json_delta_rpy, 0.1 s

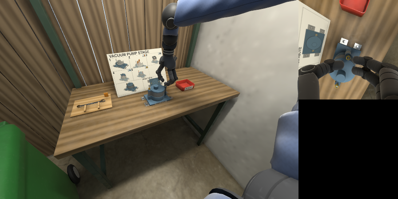R 713 -260 119, 0 1 -100, -89 -45 -1, 20, tips 0 -22 158, 15 20 160, -15 21 160. Base. Head -13 39. Camera 139 -24 473, 76 -17 -63, -22 -98 0

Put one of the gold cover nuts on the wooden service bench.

{"arm": {"position": {"x": 0.1, "y": 0.1, "z": -0.7}, "rotation": {"roll": 0.0, "pitch": 0.0, "yaw": -1.0}}}
